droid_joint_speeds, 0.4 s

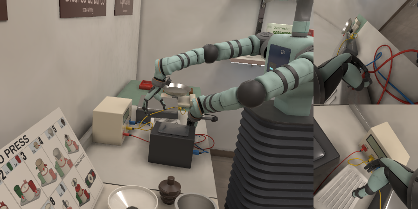R joints 83 11 -72 35 97 -84 69, 597 -15 140, -41 2 -91, 91 -3 -41, 66, tips 13 0 105, 18 79 106, 3 79 105. L joints 67 33 -90 87 86 -33 -12, 432 -11 34, 9 1 -100, -7 100 0, 0, tips 14 -30 91, 16 -45 92, 5 -37 54. Torso joints 305. Base. Camera 708 1202 574, -9 -95 -31, -99 6 8

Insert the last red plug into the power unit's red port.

[0.00, 0.00, 0.00, -0.01, 0.00, 0.00, -0.01, 0.18, 0.000, 0.000, 0.000, 0.000, 0.000, 0.000, 0.000, 0.000, 0.000, -0.09, 0.04, 0.03, 0.17, -0.79, 0.03, 0.59, 1.00, 0.000, 0.000, 0.000, 0.000, 0.000, 0.000, 0.000, 0.000, 0.000, 0.000, 0.000, 0.000, 0.000]
